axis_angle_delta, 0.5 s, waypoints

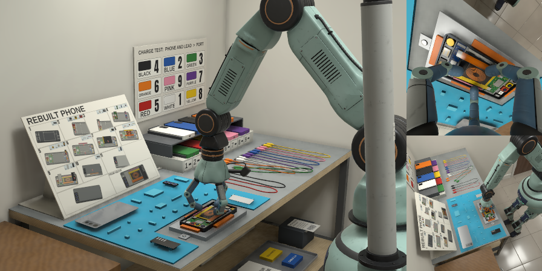R 417 12 25, 0 1 -100, -1 100 1, 44, tips 0 -29 133, 26 15 133, -26 15 133. Base. Camera -320 1192 614, 53 -81 -26, -84 -55 1

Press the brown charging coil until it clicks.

position: 0.0 0.4 -0.1; gripper: 2.4; thumb: 0.0 0.7 -0.2; index: -0.9 -0.5 -0.4; middle: 0.8 -0.5 -0.4
